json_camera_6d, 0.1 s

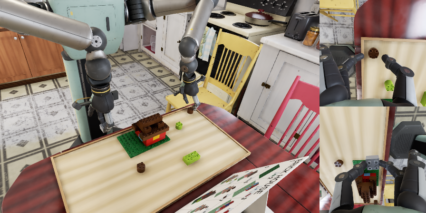R -203 68 762, -7 80 60, -59 -51 62, 25, tips 0 -22 144, 23 88 141, 0 21 146, -23 84 142. L 155 -12 1026, 14 71 69, 52 54 -67, 43, tips 0 31 145, 23 -101 131, 0 -29 147, -23 -103 129. Base. Camera 1411, 7 -80 -60
{"right": {"position": [-0.203, 0.068, 0.762], "rotation": [-0.802, 0.311, -0.511, -0.594, -0.513, 0.620], "gripper": 0.025, "thumb": [0.000, -0.022, 0.144], "index": [0.023, 0.088, 0.141], "middle": [0.000, 0.021, 0.146], "ring": [-0.023, 0.084, 0.142]}, "left": {"position": [0.155, -0.012, 1.026], "rotation": [0.844, -0.450, 0.293, 0.518, 0.537, -0.666], "gripper": 0.043, "thumb": [0.000, 0.031, 0.145], "index": [0.023, -0.101, 0.131], "middle": [0.000, -0.029, 0.147], "ring": [-0.023, -0.103, 0.129]}, "base": [0.000, 0.000, 0.000]}

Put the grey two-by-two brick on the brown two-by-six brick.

{"right": {"position": [-0.148, 0.040, 0.769], "rotation": [-0.812, 0.301, -0.500, -0.580, -0.519, 0.628], "gripper": 0.010, "thumb": [0.000, 0.002, 0.134], "index": [0.023, 0.088, 0.141], "middle": [0.000, -0.016, 0.127], "ring": [-0.023, 0.079, 0.145]}, "left": {"position": [0.155, -0.011, 1.027], "rotation": [0.844, -0.449, 0.294, 0.518, 0.538, -0.665], "gripper": 0.043, "thumb": [0.000, 0.031, 0.145], "index": [0.023, -0.104, 0.128], "middle": [0.000, -0.029, 0.146], "ring": [-0.023, -0.102, 0.130]}, "base": [0.000, 0.000, 0.000]}
